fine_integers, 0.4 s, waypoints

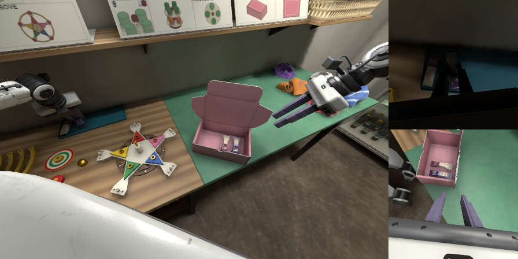R 574 -163 941, -4 51 -86, 100 4 -3, 40. L 402 704 849, 28 43 -86, 84 -54 0, 19. Base. Head 18 49. Camera 144 25 1281, 63 21 -75, 32 -95 0
57396,-16280,94146,-18735,-19342,-4921,4000,40212,70405,84908,-24625,-13416,-6785,1888,0,0,0,3205,8482

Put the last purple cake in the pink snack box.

57400,-16275,94145,-18737,-19343,-4921,4000,35249,57522,87154,-26796,-9927,-7372,1874,-8,2,0,3202,8483
